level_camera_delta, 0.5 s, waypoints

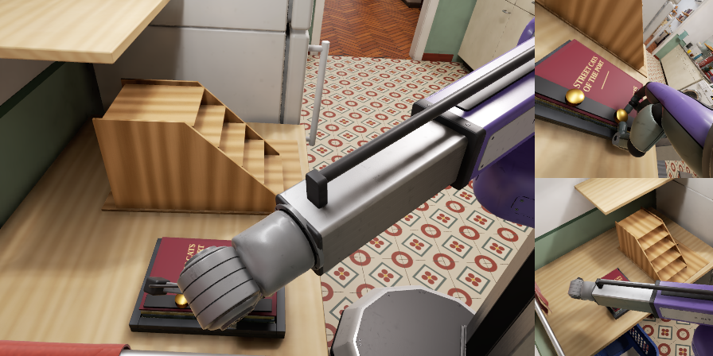R -21 531 348, 0 100 0, 26 0 97, 2, tips 16 31 104, 18 64 105, 7 33 70, -8 29 64, -17 31 57. Base. Camera 576, 3 62 79, 100 -4 0

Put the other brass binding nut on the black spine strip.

R498500501500500500509t499493501i499508500m500500503r500500503l501499502
